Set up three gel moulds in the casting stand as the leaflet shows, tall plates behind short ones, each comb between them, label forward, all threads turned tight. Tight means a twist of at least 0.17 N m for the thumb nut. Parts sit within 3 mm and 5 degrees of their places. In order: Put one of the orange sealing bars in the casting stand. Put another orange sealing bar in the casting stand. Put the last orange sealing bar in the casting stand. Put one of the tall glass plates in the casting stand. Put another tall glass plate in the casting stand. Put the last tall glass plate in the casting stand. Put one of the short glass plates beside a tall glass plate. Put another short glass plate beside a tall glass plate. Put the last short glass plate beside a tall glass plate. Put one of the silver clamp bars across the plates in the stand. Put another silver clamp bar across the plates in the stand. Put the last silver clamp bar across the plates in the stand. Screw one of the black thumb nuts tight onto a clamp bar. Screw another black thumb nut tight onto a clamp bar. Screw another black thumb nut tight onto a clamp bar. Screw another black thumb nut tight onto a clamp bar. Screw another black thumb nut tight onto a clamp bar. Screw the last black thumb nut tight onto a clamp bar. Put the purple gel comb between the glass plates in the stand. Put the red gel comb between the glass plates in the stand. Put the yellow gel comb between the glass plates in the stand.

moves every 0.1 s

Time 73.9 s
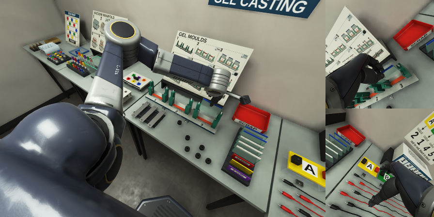C549 R637606261500600500560500580096t515488623i521606624m504606625r487607622l472604602e610595174 L561616357494600508441503419000t516458625i524446625m507446625r490457556l478459551e474541343 E537549

L498503498
L498503498
L498504499
L499504499
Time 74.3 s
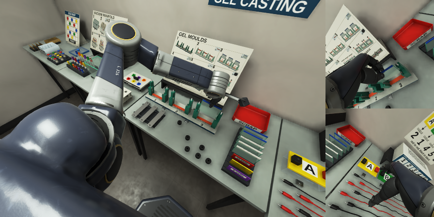C549 R637606261500600500560500580096t515488623i521606624m504606625r487607622l472604602e610595174 L561618357494600508441503419000t516458625i524446625m507446625r490457556l478459551e474542343 E537549

L501502498
L501501499499500498500
L498501501498500496500
L495502502497500496500e489503502
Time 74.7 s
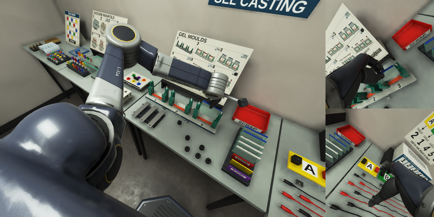C549 R637606261500600500560500580096t515488623i521606624m504606625r487607622l472604602e609595174 L561619357497600506441504419000t516458625i524446625m507446625r490457556l478459551e473543344 E537549

L494503502497500496500e491502501
L495504501498500497500
hold
L499500500
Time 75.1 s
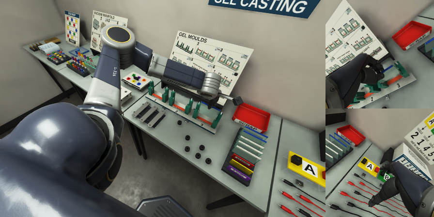C549 R637606261500600500560500580096t515488623i521606624m504606625r487607622l472604602e610595174 L560621357501600503441503419000t516458625i524446625m507446625r490457556l478459551e470544344 E537549

hold
hold
L499506500
L498513500
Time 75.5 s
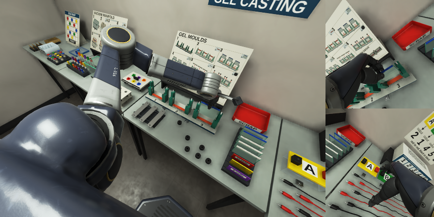C549 R637606261500600500560500580096t515488623i521606624m504606625r487607622l472604602e610595174 L560622358501600503441503419000t516458625i524446625m507446625r490457556l478459551e470545345 E537549

L498517500500501499500
L499517499
L499514499
L499510499t502489496i498505498m499506497e503505501
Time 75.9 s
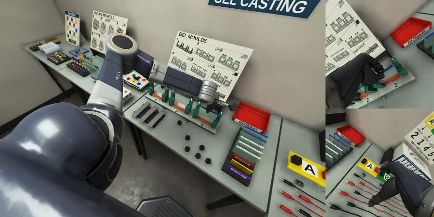C549 R637606261500600500560500580096t515488623i521606624m504606625r487607622l472604602e610595174 L560629358502600503441504420000t516458625i524446625m507446625r490457556l478459551e470550345 E537549

Lt501496499i499502499m500502499e503500500
L499500500t500501500i500499500m500499500
Lt500502500i501498500m500498500
Lt500503500i501497500m500497500
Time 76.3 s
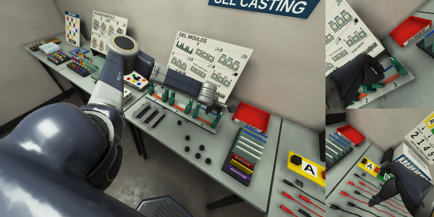C549 R637606261500600500560500580096t515488623i521606624m504606625r487607622l472604602e609595174 L560631358502600503440504420001t516460625i524445625m507445625r490457556l478458551e470550346 E537549

Lt500504500i500496500m500496500
Lt500507500i500495500m500495500r500500503l500501501
Lr500501504l501502505
Lm499498500r500502507l500501504
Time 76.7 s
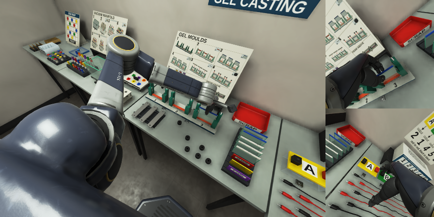C549 R637606261500600500560500580096t515488623i521606624m504606625r487607622l472604602e610595174 L560631358502600503441504420012t516467625i524439625m507440625r490458559l478460553e470550345 E537549

L499497499t499501500i499499501r500501504l500501503
L499490499r500499503l500500502
L502484499i499500500r500500502
L510482496r500500502l501500502
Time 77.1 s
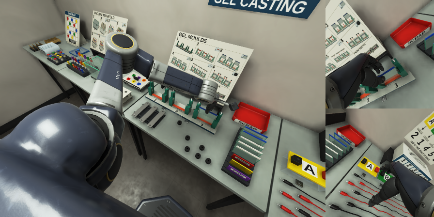C549 R637606261500600500560500580096t515488623i521606624m504606625r487607622l472604602e610595174 L560627358502600503441504420014t515468625i524438626m506439625r490459564l478460557e470548345 E537549

L522483491e521493497
L534483486499500501500r500501501l500500502e533494495
L543485481r500501501e543498492
L547494475499501500500l500500501e547506490
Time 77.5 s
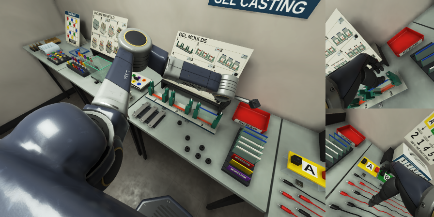C549 R637606261500600500560500580096t515488623i521606624m504606625r487607622l472604602e610595174 L575620352501600502440502420014t515468625i523439625m506439625r490460565l478461559e484546343 E537549

L547504471499501500500r500500501e548512487
L546509470e548514483
L545510470499500500500e547515479
L544510471e546516475
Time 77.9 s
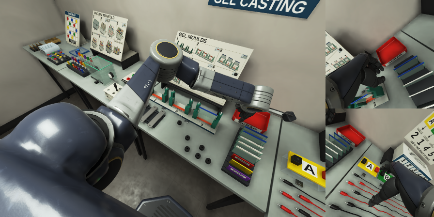C549 R637606261500600500560500580096t515488623i521606624m504606625r487607622l472604602e609595174 L596623339500600500440501420014t515468625i523439625m506439625r490460566l478461559e505551336 E537549

L540510473500501500500e542516473
L531507479500501500500e532512476
L520504486
L509501494
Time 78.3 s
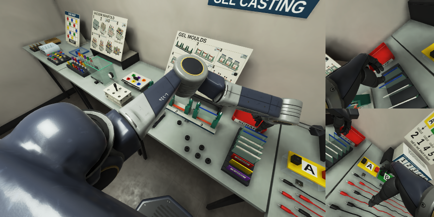C549 R637606261500600500560500580096t515488623i521606624m504606625r487607622l472604602e609595174 L610627330499600500439500421014t515468625i523439625m506439625r490460566l478461559e519556326 E537549

hold
hold
L498499500
L499501500
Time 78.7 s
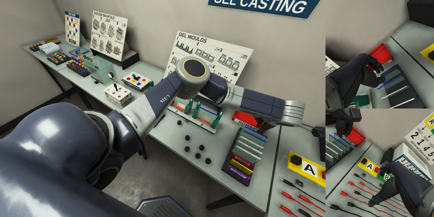C549 R637606261500600500560500580096t515488623i521606624m504606625r487607622l472604602e609595174 L611627330500600500439500421014t515468625i523439625m506439625r490460566l478461559e519557325 E537549

L499508502
L498515504500499499500
L498516503
L498513501t500493500i500505500m500505500
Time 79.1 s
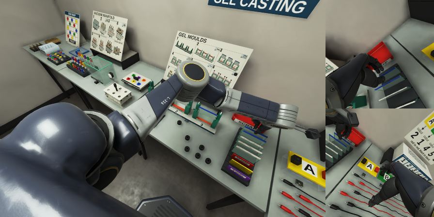C549 R637606261500600500560500580096t515488623i521606624m504606625r487607622l472604602e609595174 L611632331500600500440500420014t515468625i523439625m506439625r490460566l478461559e519560325 E537549

L499510499
L499507499t500493500i500505500m500505500
L499504500t500494499i500505500m500505500
L498501500i500505500m500505500
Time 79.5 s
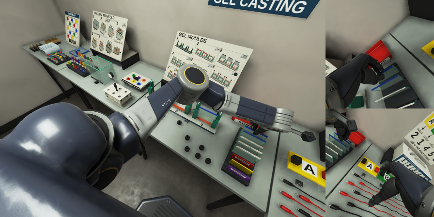C549 R637606261500600500560500580096t515488623i521606624m504606625r487607622l472604602e609595174 L612636331501600500440500420000t515460625i523445626m506445626r490460566l478461559e520562325 E537549

Lt500498499i500503500m500501499
Lt501492498i499502499m500503498r500500499
Lt501486495i499504498m500505497r500500497l501500497
Lt502484494i499506497m499506497
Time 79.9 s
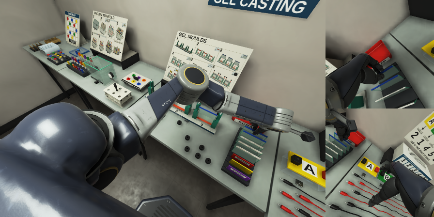C549 R637606261500600500560500580096t515488623i521606624m504606625r487607622l472604602e609595174 L611636331501600500440500420000t515459625i523446626m507446625r490460565l478461559e520562325 E537549

Lm499507496r500500497
Li498507497m499508496r500500497l501499498
L499496500l501499498
L499488500r500500497l500499498
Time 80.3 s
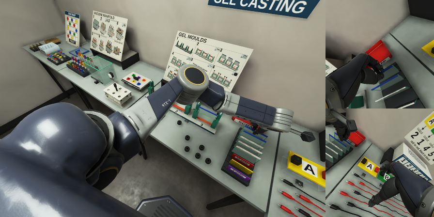C549 R637606261500600500560500580096t515488623i521606624m504606625r487607622l472604602e609595174 L611636331500600500440500420000t515458624i523446625m506446625r490460561l479460555e520562325 E537549

L497481501e499487501
L493482505r500499497l500500498e496487504
L487484512
L477482521500500501500t501486495m500507497r500499498l500499498
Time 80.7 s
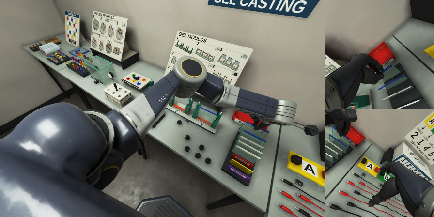C549 R637605261500600500560500580096t515488623i521606624m504606625r487607622l472604602e609595174 L609628334500600500440500420000t515458624i523446625m506446625r490459558l479459553e517557328 E537549

L468477529
L462476533501500501500r500499498l500499498e465481522
L459475534e462480520
L457475533501500501500e458482518
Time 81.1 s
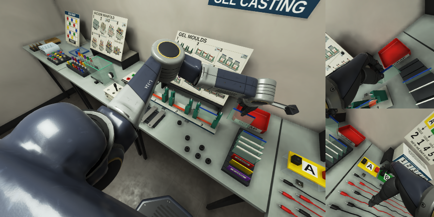C549 R637606261500600500560500580096t515488623i521606624m504606625r487607622l472604602e609595174 L593618347499600501440501420000t515458624i523446625m506446625r490458556l478458551e501549337 E537549

L455476531501500501500e456484515
L454477530501500501500e456484511
L452478529501500501500e455485508
L451480527501499501500e454487505
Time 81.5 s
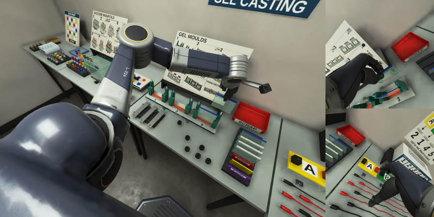C549 R637606261500600500560500580096t515488623i521606624m504606625r487607622l472604602e609595174 L573608361498600503440502420000t515458624i523446625m506446625r490458556l478458551e480542342 E537549

L449482525501499501500e453493503
L447485522501500502500e449510504
L445488519e447528504
L444494518501500501500e446525498
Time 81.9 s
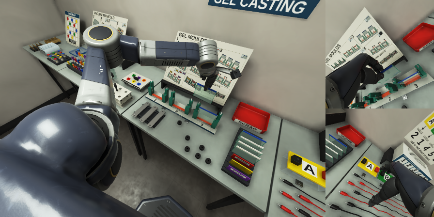C549 R637606261500600500560500580096t515488623i521606624m504606625r487607622l472604602e609595174 L550602371496600505440502420000t515458624i523446625m506446625r490458556l478458551e457545344 E537549

L445503517
L452515516501499501500
L463525514
L478528511501500501500
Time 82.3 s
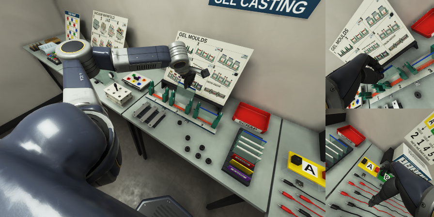C549 R637605261500600500560500580096t515488623i521606624m504606625r487607622l472604602e610595174 L530607378496600507441503419000t515458624i523446625m506446625r490458556l478458551e439552340 E537549

L490523508e495509499
L497512503
L499503500
hold
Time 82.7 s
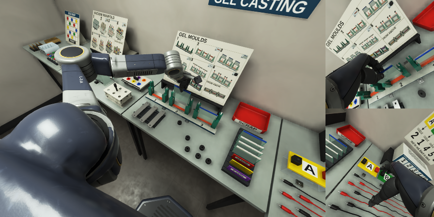C549 R637606261500600500560500580096t515488623i521606624m504606625r487607622l472604602e610595174 L527614380495600507441503420000t515458624i523446625m506446625r490458556l478458551e437555339 E537549

hold
hold
L501501501501500500500
L502503501502501500500
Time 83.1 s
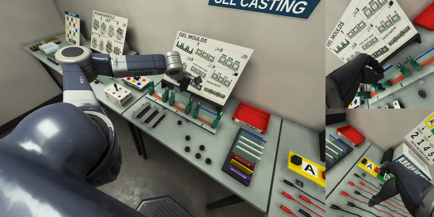C549 R637606261500600500560500580096t515488623i521606624m504606625r487607622l472604602e610595174 L528614381495600508440504420000t515458624i523446625m506446625r490458556l478458551e437555340 E537549

L502504501502501500500
L500504501
L499505500
L499504498
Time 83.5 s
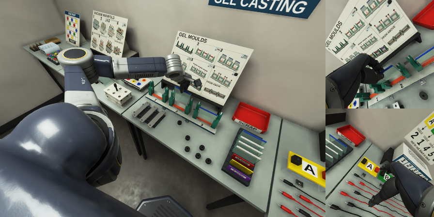C549 R637606261500600500560500580096t515488623i521606624m504606625r487607622l472604602e610595174 L528617381495599510440505420000t515458624i523446625m506446625r490458556l478458551e437557340 E537549

L498503497
L498504498
L499505499
L500504499
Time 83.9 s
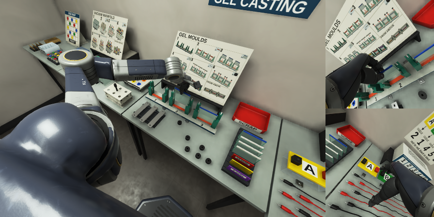C549 R637606261500600500560500580096t515488623i521606624m504606625r487607622l472604602e610595174 L528619381495599510440505420000t515458624i523446625m506446625r490458556l478458551e437558340 E537549

L501502498500500499500
L500501499499500498500
L497501500497500496500
L496502502497500496500
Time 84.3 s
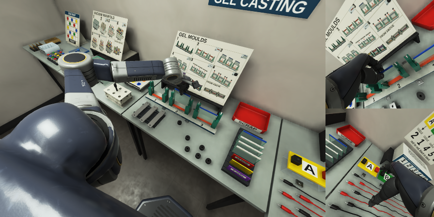C549 R637606261500600500560500580096t515488623i521606624m504606625r487607622l472604602e610595174 L528620381499600507440505420000t515458624i523446625m506446625r490458556l478458551e436560339 E537549

L496503502498500496500
L496503501498500497500
hold
hold
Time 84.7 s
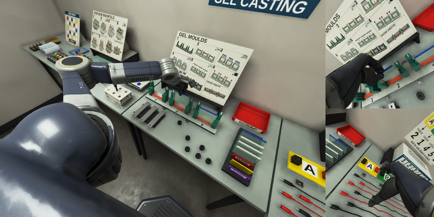C549 R637606261500600500560500580096t515488623i521606624m504606625r487607622l472604602e610595174 L527621381502600505440505420000t515458624i523446625m506446625r490458556l478458551e434562338 E537549

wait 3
L500500499m499508496r499499500
hold
hold
L499506499
L499513499e502505501
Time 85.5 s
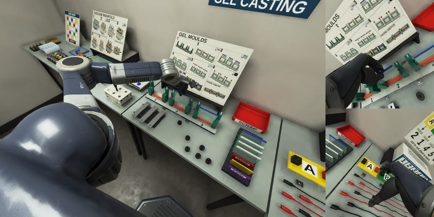C549 R637606261500600500560500580096t515488623i521606624m504606625r487607622l472604602e610595174 L527622381502600505440505420000t515458624i523446625m506446625r490457556l478458551e434563338 E537549

L499517500
L499517500
L499514500
L499510499t501490496i499505498m500506497
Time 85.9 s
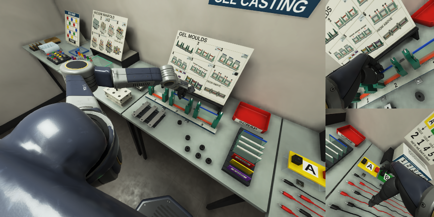C549 R637605261500600500560500580096t515488623i521606624m504606625r487607622l472604602e610594174 L527629381502600505440505420000t515458624i523446625m506446625r490457556l478458551e434566338 E537549

Lt500496499i500502499m500502499
Lt500501500i500499500m500499500
Lt500502500i500498500m500498500
Lt500503500i500497500m500497500
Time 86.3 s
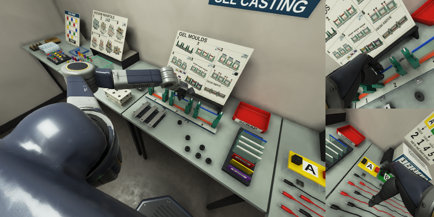C549 R637605261500600500560500580096t515488623i521606624m504606625r487607622l472604602e610594174 L527630381502600505440505420001t515460625i523444625m506444626r490457556l478458551e434567338 E537549

Lt500504500i500496500m500496500
Lt500507500i500495500m500495500r500500503l500502504
Lr500501504l500501503
Lr500502507l501502505
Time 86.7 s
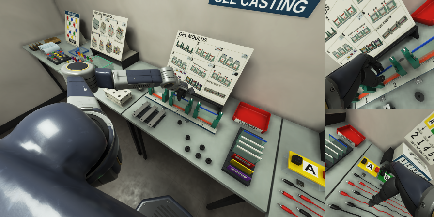C549 R637605261500600500560500580096t515488623i521606624m504606625r487607622l472604602e610594174 L527630381502600505440505420012t514466625i523439625m506439625r490458559l478460553e434567338 E537549

Lr500501504l501501503
L500497500r500499503
L500491499r500500502l500500502
L501484498r500500502
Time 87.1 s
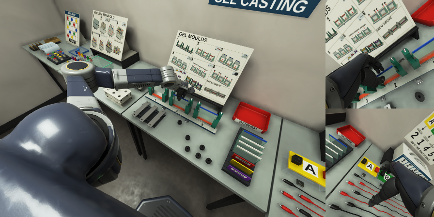C549 R637605261500600500560500580096t515488623i521606624m504606625r487607622l472604602e610594174 L527628381502600505440505420014t515468624i523439625m506439625r490458563l478461557e434566338 E537549

L508480493l500500502e505488503
L517479486499501500500r500501501e513485507
L528478479r500501501l501500501e524488510
L538478472l501500501e532489512
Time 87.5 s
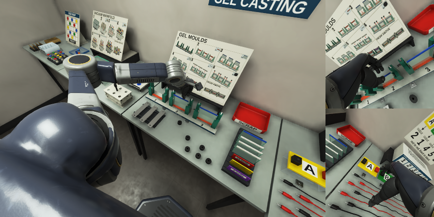C549 R637606261500600500560500580096t515488623i521606624m504606625r487607622l472604602e610595174 L535620376502600504440504420014t515468624i523439625m506439625r490459565l478461559e440561341 E537549

L544482468r500500501e539489512
Re501500500 L545489466499500500500e546494511
L546496465e548500509
L546502466499500500500e553500505
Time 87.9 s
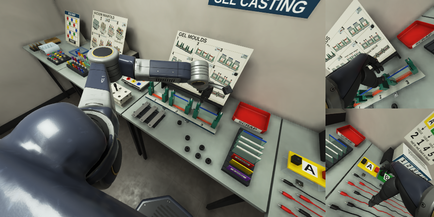C549 R637606261500600500560500580096t515488623i521606624m504606625r487607622l472604602e609595174 L555615362502600503440503420014t515468624i523439625m506439625r490459566l479461559e459559346 E537549

L546508465e555503501
L546508465e555505497
L545508466499501500500e554508493
L544511466e552509489
